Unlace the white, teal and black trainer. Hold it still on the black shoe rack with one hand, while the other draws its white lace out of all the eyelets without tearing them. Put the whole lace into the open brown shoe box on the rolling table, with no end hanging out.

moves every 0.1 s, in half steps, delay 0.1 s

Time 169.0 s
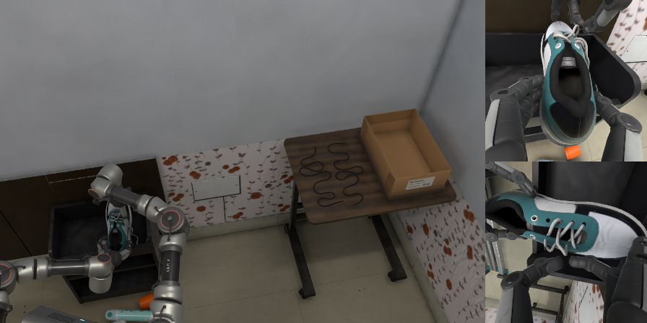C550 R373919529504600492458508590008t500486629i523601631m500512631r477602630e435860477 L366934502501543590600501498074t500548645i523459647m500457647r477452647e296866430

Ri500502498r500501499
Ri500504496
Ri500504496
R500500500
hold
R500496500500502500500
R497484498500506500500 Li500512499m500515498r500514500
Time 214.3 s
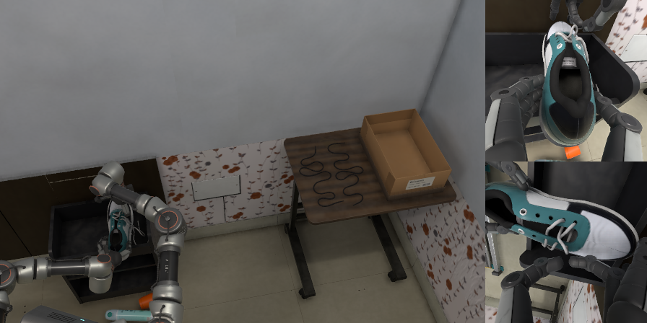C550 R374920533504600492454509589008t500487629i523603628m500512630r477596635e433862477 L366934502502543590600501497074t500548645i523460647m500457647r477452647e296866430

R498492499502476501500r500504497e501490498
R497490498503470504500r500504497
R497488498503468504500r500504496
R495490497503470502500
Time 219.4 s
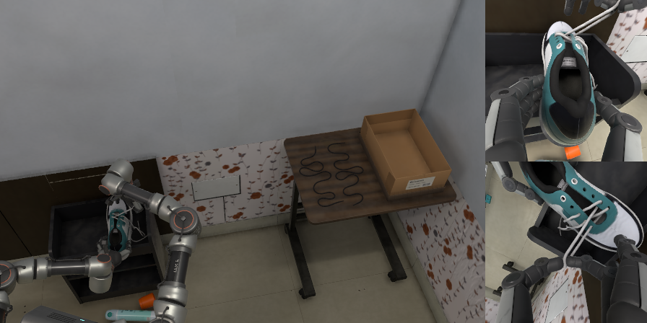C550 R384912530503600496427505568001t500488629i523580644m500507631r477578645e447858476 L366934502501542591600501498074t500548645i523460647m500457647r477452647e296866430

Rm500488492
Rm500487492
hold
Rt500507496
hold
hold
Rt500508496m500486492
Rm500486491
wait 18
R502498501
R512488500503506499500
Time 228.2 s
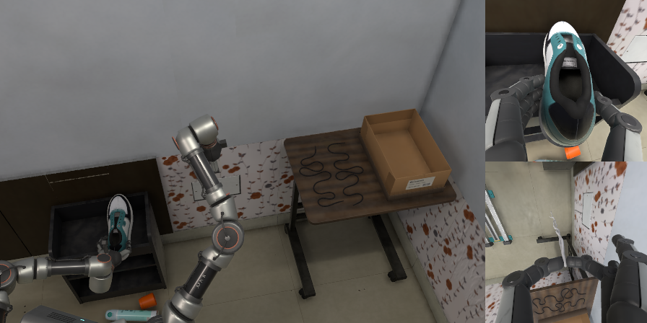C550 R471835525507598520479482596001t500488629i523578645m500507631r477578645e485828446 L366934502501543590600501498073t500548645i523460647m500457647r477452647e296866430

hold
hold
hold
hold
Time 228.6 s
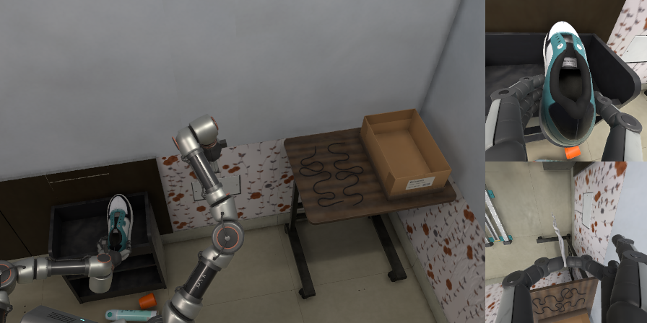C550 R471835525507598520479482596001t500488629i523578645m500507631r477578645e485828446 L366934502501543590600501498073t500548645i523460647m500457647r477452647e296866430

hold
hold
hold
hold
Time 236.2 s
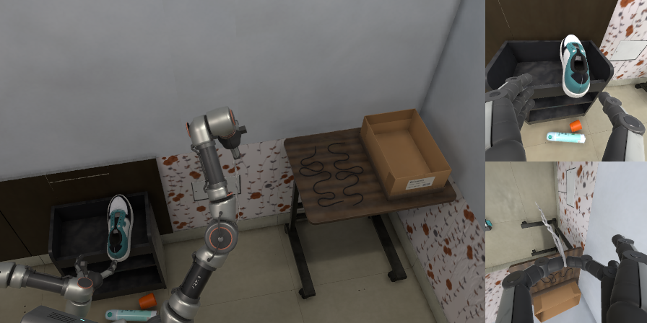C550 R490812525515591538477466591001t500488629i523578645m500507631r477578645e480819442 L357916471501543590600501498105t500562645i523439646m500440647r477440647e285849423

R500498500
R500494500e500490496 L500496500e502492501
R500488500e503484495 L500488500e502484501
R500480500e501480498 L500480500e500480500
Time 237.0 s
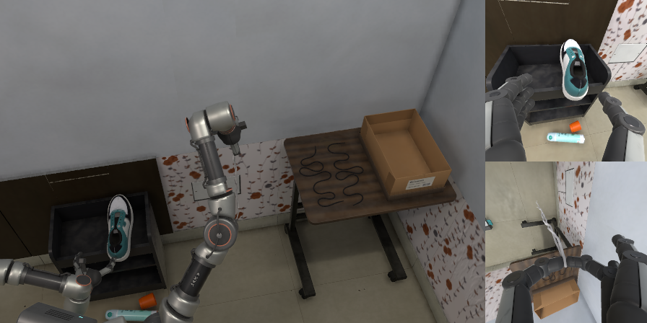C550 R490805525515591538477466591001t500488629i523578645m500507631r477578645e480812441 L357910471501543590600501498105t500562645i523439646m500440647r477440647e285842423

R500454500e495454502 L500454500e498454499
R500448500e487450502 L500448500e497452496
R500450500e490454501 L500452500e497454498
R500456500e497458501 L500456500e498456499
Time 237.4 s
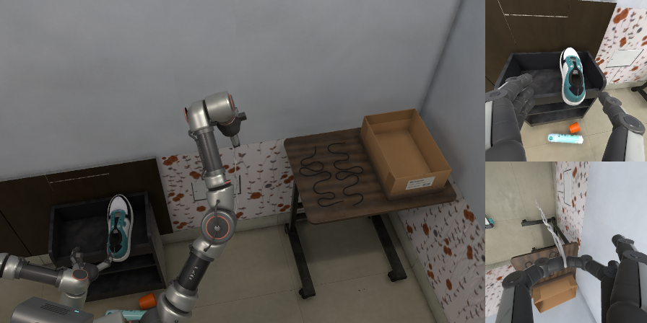C550 R490795525515591538477466591001t500488629i523578645m500507631r477578645e479802441 L357900471501543590600501498105t500562645i523439646m500440647r477440647e285832423

R500460500e500460500 L500460500e500458500
R500460500e500460500 L500460500e500460500
R500460500e500460500 L500460500e500460500
R500462500e503462499 L500462500e500462500
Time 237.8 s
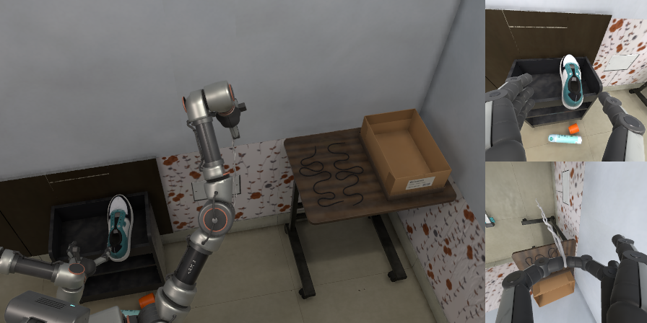C550 R490784525515591538477466591001t500488629i523578645m500507631r477578645e478791442 L357889471501543590600501498105t500562645i523439646m500440647r477440647e284821423

R500460500e500460500 L500460500e500460500
R500460500e503460499 L500460500e500460500
R500460500e503460499 L500460500e500458500
R502460501e503460499 L500460500e500460500
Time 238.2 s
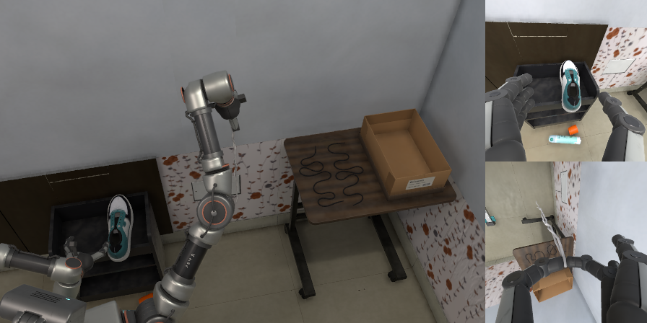C550 R490777525515591538477466591001t500488629i523578645m500507631r477578645e478784442 L357881471501543590600501498105t500562645i523439646m500440647r477440647e284814423

R500458500e500458500 L500458500e500458500
R500458500e500460500 L500460500e500458500
R500458500e497458501 L500458500e500458500
R500460500e498458499 L500458500e498460499
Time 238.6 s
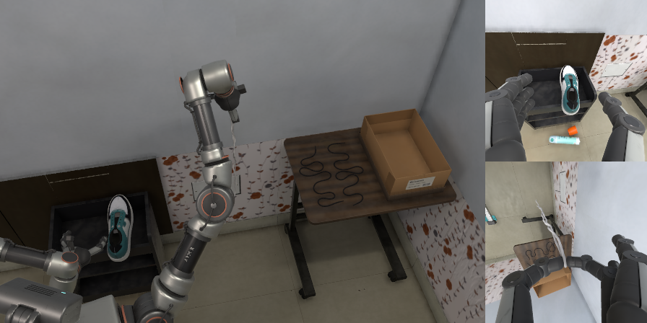C550 R490766525515591538477466591001t500488629i523578645m500507631r477578645e478772442 L357871470501543590600501498105t500562645i523439646m500440647r477440647e285802423

R500460500e500460500 L500460500e498460499
R500460500e502462501 L500462500e500460500
R500462500e503462499 L500462500e500460500
R500462500e503462499 L500462500e500462500
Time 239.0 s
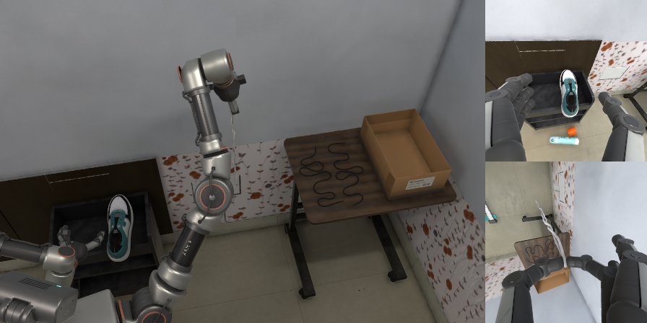C550 R490758525515591538477466591001t500488629i523578645m500507631r477578645e478766442 L357863471501543590600501498105t500562645i523439646m500440647r477440647e284796423

R500458500e498458499 L500458500e498460499
R500458500e500458500 L500458500e500460500
R500458500e500458500 L500458500e500458500
R500460500e503460499 L500460500e500458500
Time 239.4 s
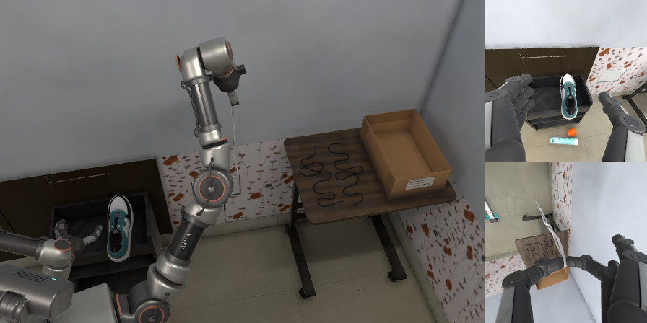C550 R490748525515591538477466591001t500488629i523578645m500507631r477578645e478754442 L357853470501543590600501498105t500562645i523439646m500440647r477440647e284785423

R500460500e503460499 L500460500e500458500
R500458500e500460500 L500460500e500458500
R500458500e500458500 L500458500e500458500
R500460500e501458498 L500458500e500458500
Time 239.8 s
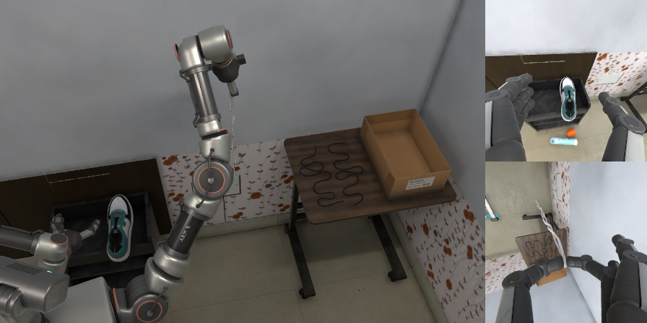C550 R490740525515591538477465591001t500488629i523578645m500507631r477578645e478748442 L357845471501543590600501498105t500562645i523439646m500440647r477440647e284778423

R500460500e503460499 L500460500e500460500
R500458500e502460501 L500460500e500460500
R500456500e497456501 L500456500e500456500
R500458500e498458499 L500458500e500458500
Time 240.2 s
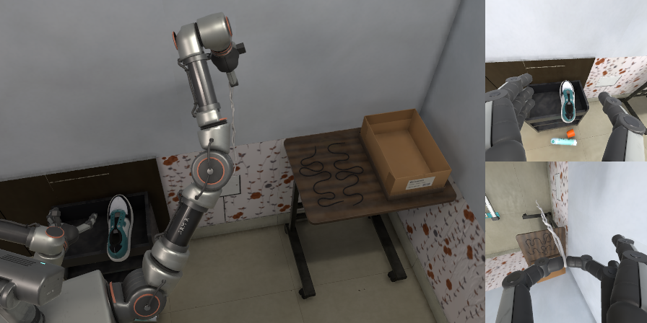C550 R490731525515591538477465591001t500488629i523578645m500507631r477578645e479738441 L357836471501543590600501498105t500562645i523439646m500440647r477440647e284768423

R500460500e503462499 L500460500e500460500
R500460500e503460499 L500460500e500460500
R500458500e500458500 L500458500e500458500
R500460500e503460499 L500460500e500460500
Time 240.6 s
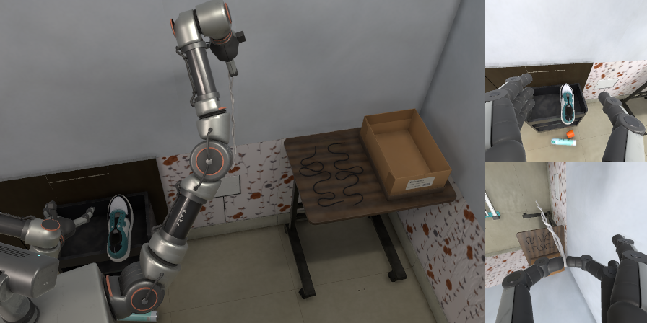C550 R490722525515591538477466591001t500488629i523578645m500507631r477578645e479729441 L357826471501543590600501498105t500562645i523439646m500440647r477440647e284759423

R500466500e508464498 L500464500e502462501
R500472500e514468496 L500472500e503466504
R502478501e510476499 L500478500e501474503
R500484500e503484499 L500484500e500484500
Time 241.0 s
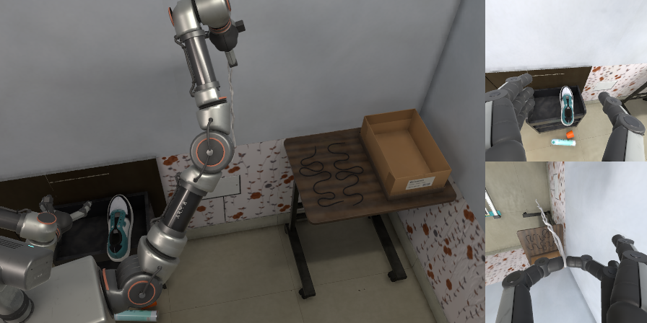C550 R490714525515591538477466591001t500488629i523578645m500507631r477578645e480721441 L357819471501543590600501498105t500562645i523439646m500440647r477440647e285751423

R500490500e497490501 L500490500e500490500
hold
hold
hold
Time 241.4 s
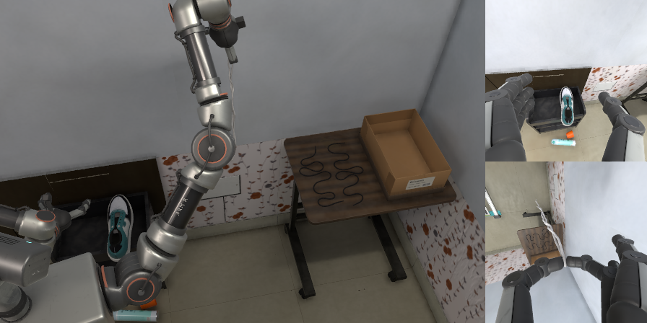C550 R490712525515591538477466591001t500488629i523578645m500507631r477578645e481719441 L357816470501543590600501498105t500562645i523439646m500440647r477440647e285748423

hold
hold
B500496500
B498490500
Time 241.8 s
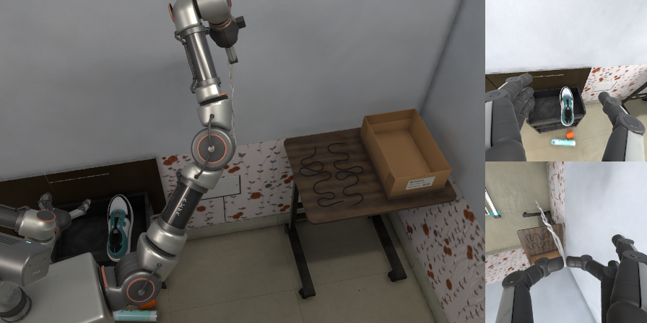C550 R490712525515591538477466591001t500488629i523578645m500507631r477578645e481719441 L357816470501543590600501498105t500562645i523439646m500440647r477440647e285748423

L503500502 B496483500
R507502499 B496476500
B495469500
B493463500
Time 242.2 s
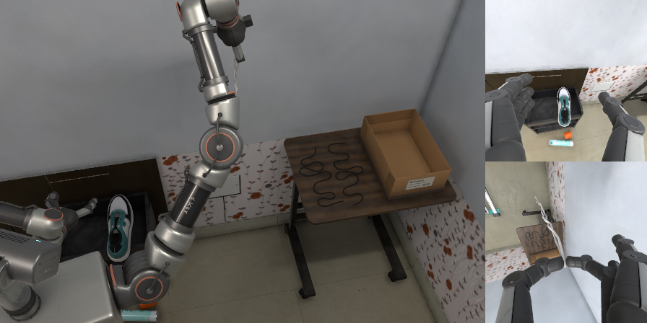C550 R497711526515591538477465591001t500488629i523578645m500507631r477578645e487719442 L364816472501543590600501498105t500562645i523439646m500440647r477440647e292748425

B491458500
B491453500
B491447500
B489443500
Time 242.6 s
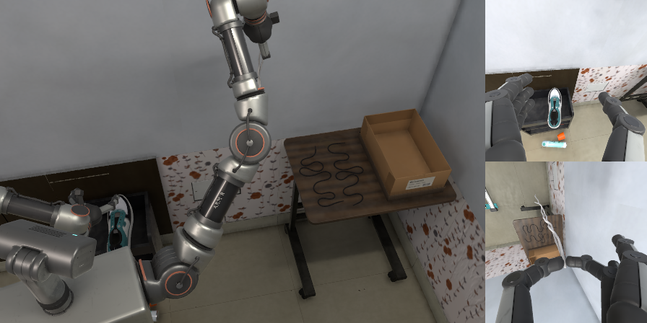C550 R515711529515591538477465591001t500488629i523578645m500507631r477578645e506719446 L382816475501543590600501498105t500562645i523439646m500440647r477440647e310748428

B488440500
B488437500
R501498498 B488434500
B487432500
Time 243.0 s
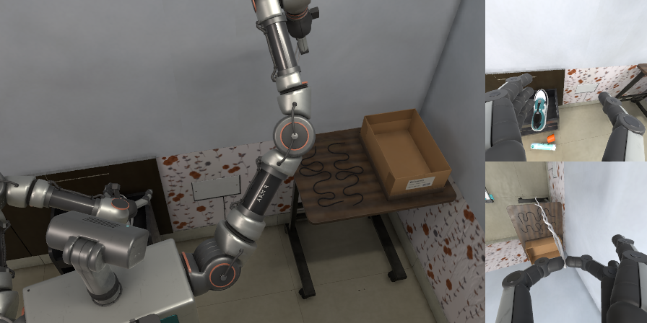C550 R542712534515591538477466591001t500488629i523578645m500507631r477578645e532719451 L409816480501543590600501498105t500562645i523439646m500440647r477440647e337748433

B487431500
B487430500
B486431500
B487431500
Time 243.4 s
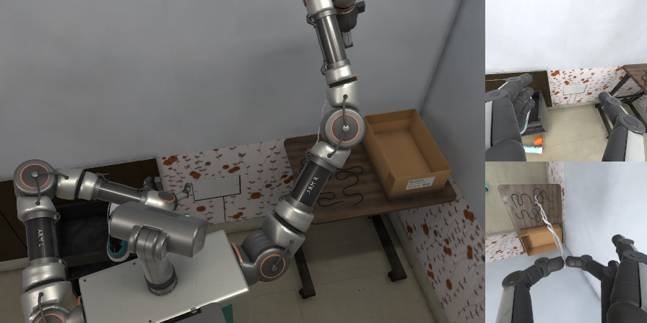C550 R573712540515591538477466591001t500488629i523578645m500507631r477578645e563719456 L440816486501543590600501498105t500562645i523439646m500440647r477440647e368748439

B488433500
B488435500
B488437500
B488440500
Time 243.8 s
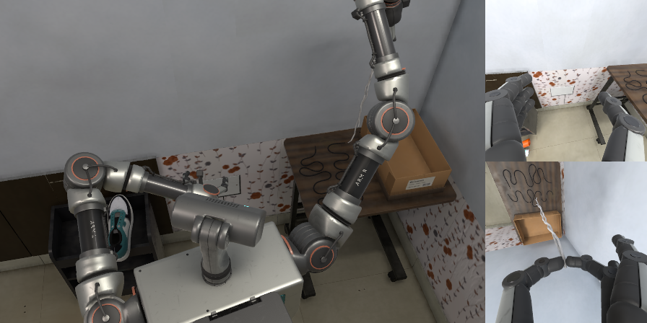C550 R603712546515591538477466591001t500488629i523578645m500507631r477578645e593719462 L470816492501543590600501498105t500562645i523439646m500440647r477440647e398748444

B489445500
B491450500
B492454500
B492459501
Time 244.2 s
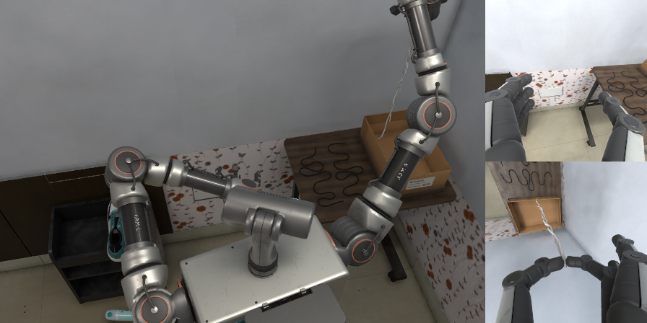C550 R631712551515591538477465591001t500488629i523578645m500507631r477578645e623719468 L498816497501543590600501498105t500562645i523439646m500440647r477440647e428748450

B493465500
B495472500
B496478500
B497485500
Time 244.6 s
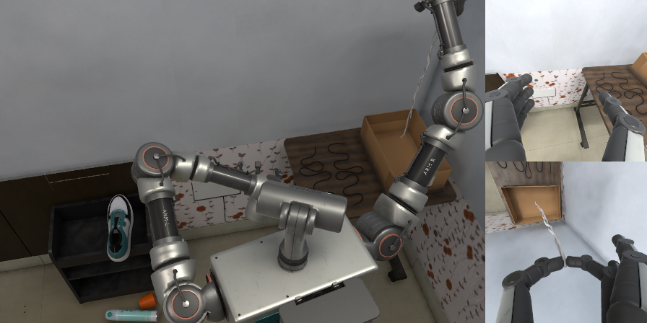C550 R645712553514591538477465591001t500488629i523578645m500507631r477578645e634719470 L511816499501543590600501498105t500562645i523439646m500440647r477440647e438748452

B498492500
hold
hold
hold
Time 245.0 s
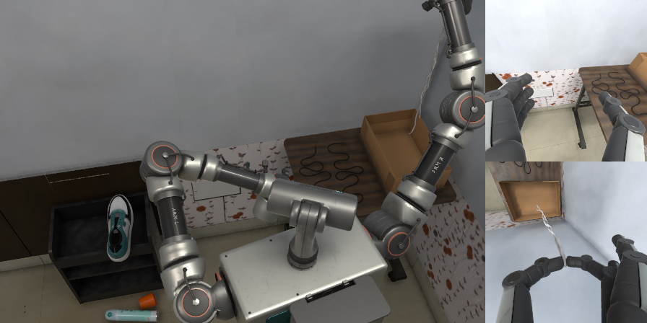C550 R648712554515591538477465591001t500488629i523578645m500507631r477578645e638719470 L515816500501543590600501498105t500562645i523439646m500440647r477440647e443748453

hold
hold
hold
hold
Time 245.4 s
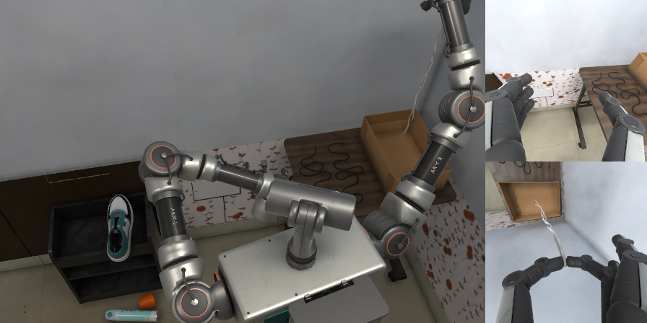C550 R648712554515591538477466591001t500488629i523578645m500507631r477578645e638719470 L515816500501543590600501498105t500562645i523439646m500440647r477440647e443748452

hold
hold
hold
hold
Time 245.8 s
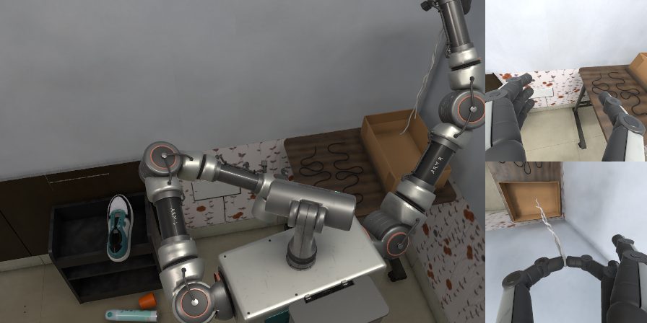C550 R648712554515591538477466591001t500488629i523578645m500507631r477578645e638719470 L515816500501543590600501498105t500562645i523439646m500440647r477440647e443748452

hold
hold
hold
hold
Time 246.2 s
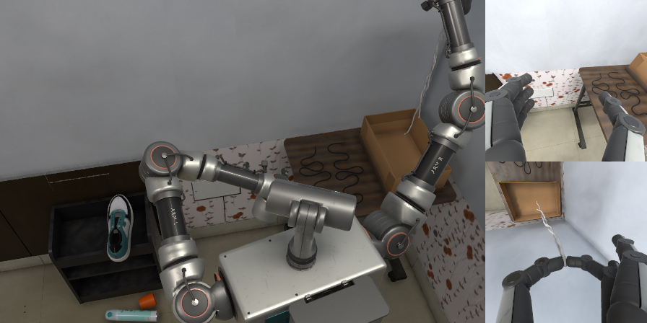C550 R648712554515591538477466591001t500488629i523578645m500507631r477578645e638719470 L515816500501543590600501498105t500562645i523439646m500440647r477440647e443748452

hold
hold
hold
hold
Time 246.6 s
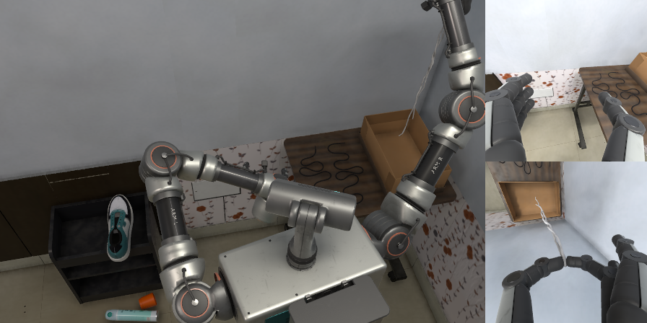C550 R648712554515591538477466591001t500488629i523578645m500507631r477578645e638719470 L515816500501543590600501498105t500562645i523439646m500440647r477440647e443748452

hold
hold
hold
hold
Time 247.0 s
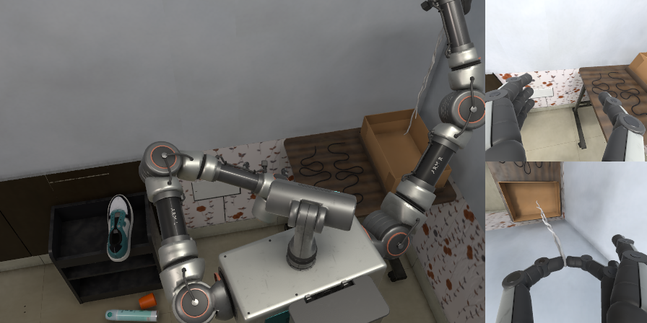C550 R648712554515591538477466591001t500488629i523578645m500507631r477578645e638719470 L515816500501543590600501498105t500562645i523439646m500440647r477440647e443748452

hold
hold
hold
hold
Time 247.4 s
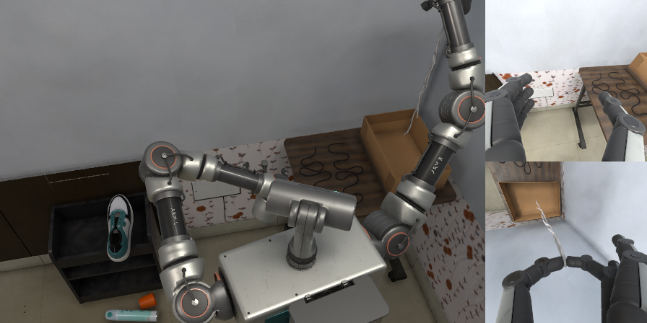C550 R648712554515591538477466591001t500488629i523578645m500507631r477578645e638719470 L515816500501543590600501498105t500562645i523439646m500440647r477440647e443748452

hold
hold
hold
hold
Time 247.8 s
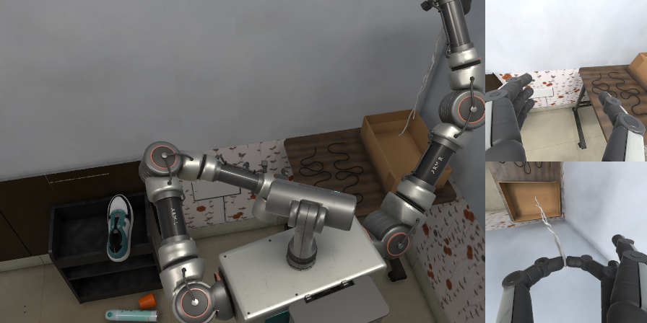C550 R648712554515591538477466591001t500488629i523578645m500507631r477578645e638719470 L515816500501543590600501498105t500562645i523439646m500440647r477440647e443748452

hold
hold
hold
hold
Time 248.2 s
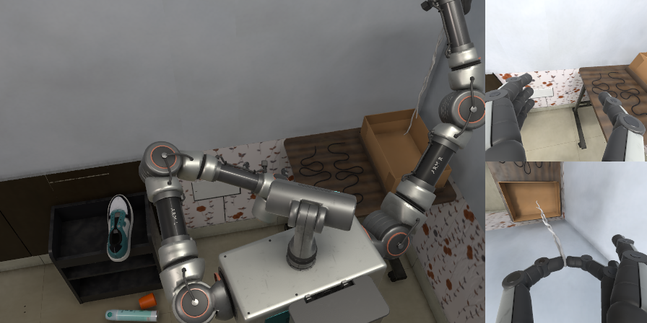C550 R648712554515591538477466591001t500488629i523578645m500507631r477578645e638719470 L515816500501543590600501498105t500562645i523439646m500440647r477440647e443748452

hold
R500518500497500501500
R501538498496500503500
R503556499495500502500
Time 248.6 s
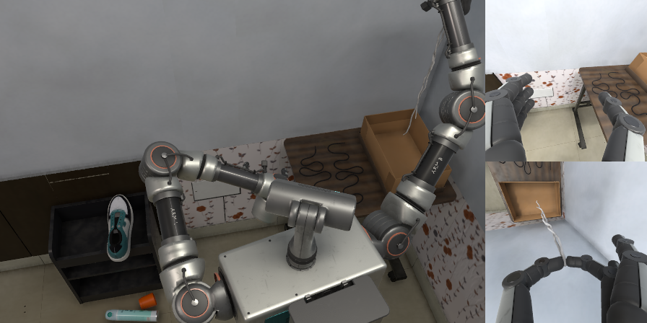C550 R648713554515591538477466591001t500488629i523578645m500507631r477578645e639719470 L515816500501543590600501498105t500562645i523439646m500440647r477440647e443748452

R504566497494500503500
R502570497493500505500
R501570498493500505500e536538493
R499570497492500502500
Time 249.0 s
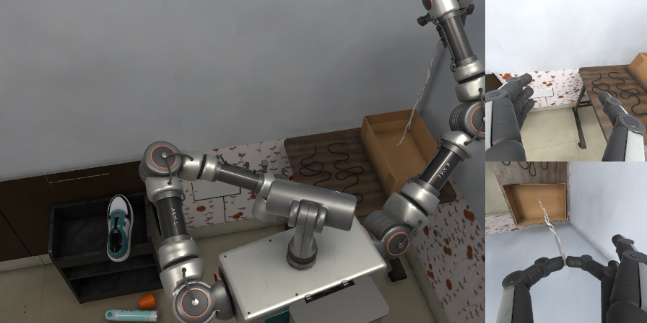C550 R648727554513593534478470593001t500488629i523578645m500507631r477578645e649729470 L515816500501543590600501498105t500562645i523439646m500440647r477440647e443748452

R500568496492500502500
R501570498493500505500
R503570499493500505500
R504570497494502503500
